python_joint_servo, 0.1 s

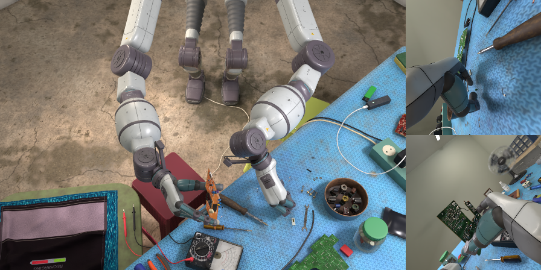R joints 109 11 -44 42 132 -29 -5, 1138 41 165, 12 99 -5, 97 -10 20, 69, tips 21 -5 154, 21 119 155, 8 49 133. L joints 117 21 -68 60 20 -95 33, 1029 272 15, -19 56 -81, -96 -29 2, 11, tips 24 -36 133, 26 -81 135, 9 -54 92. Torso joints 168. Camera 1746 44 1397, -56 -3 -83, -6 100 0
right.servo_j([1.905, 0.197, -0.773, 0.724, 2.299, -0.505, -0.091])
right.gripper.move(0.069)
right.move_thumb(0.021, -0.005, 0.154)
right.move_index(0.021, 0.119, 0.155)
right.move_middle(0.008, 0.049, 0.133)
left.servo_j([2.048, 0.374, -1.185, 1.054, 0.357, -1.659, 0.584])
left.gripper.move(0.011)
left.move_thumb(0.024, -0.036, 0.133)
left.move_index(0.026, -0.081, 0.135)
left.move_middle(0.009, -0.054, 0.092)
torso.move(0.168)

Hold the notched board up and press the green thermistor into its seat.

right.servo_j([1.906, 0.194, -0.772, 0.720, 2.297, -0.506, -0.092])
right.gripper.move(0.054)
right.move_thumb(0.022, 0.028, 0.156)
right.move_index(0.023, 0.086, 0.157)
right.move_middle(0.007, 0.049, 0.132)
left.servo_j([2.017, 0.423, -1.090, 1.112, 0.433, -1.613, 0.610])
left.gripper.move(0.012)
left.move_index(0.026, -0.082, 0.135)
